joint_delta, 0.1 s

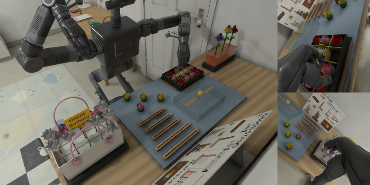R joints 151 73 -69 115 -68 115 -136, 295 -324 355, 0 0 -100, 99 11 0, 96, tips 15 -12 123, 21 106 124, 4 106 125, -13 107 122, -28 104 102. L joints 100 78 -81 130 91 -61 9, 409 227 72, 0 0 -100, -70 71 0, 25, tips 14 -19 124, 15 -75 126, 7 -43 74, -10 -40 66, -21 -39 59. Torso joints 174. Base. Camera 1020 -546 723, -60 42 -67, 62 78 -6

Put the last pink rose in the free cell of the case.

Rt500500500i500500500r500500500 L509497508497512488500501t500500500i500500500m500500500r500500500l501500500 B500500500
